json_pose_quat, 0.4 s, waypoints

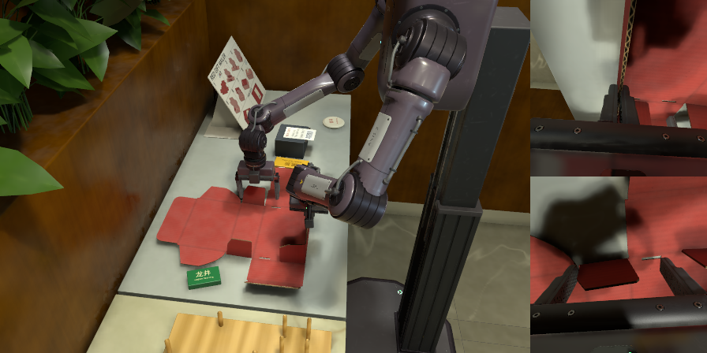R 454 -101 46, -7 0 -100, -100 1 7, 108. L 282 0 64, -1 -41 -91, 100 -1 0, 3. Base. Camera 240 1082 1027, 13 -79 -60, -99 -15 -2
{"right": {"position": [0.454, -0.101, 0.046], "rotation": [0.022, 0.702, -0.711, -0.025], "gripper": 0.108}, "left": {"position": [0.282, 0.000, 0.064], "rotation": [0.148, 0.695, 0.687, -0.152], "gripper": 0.003}, "base": [0.000, 0.000, 0.000]}

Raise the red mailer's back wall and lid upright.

{"right": {"position": [0.433, -0.101, 0.067], "rotation": [0.027, 0.703, -0.710, -0.028], "gripper": 0.107}, "left": {"position": [0.282, 0.002, 0.052], "rotation": [0.145, 0.696, 0.687, -0.148], "gripper": 0.000}}
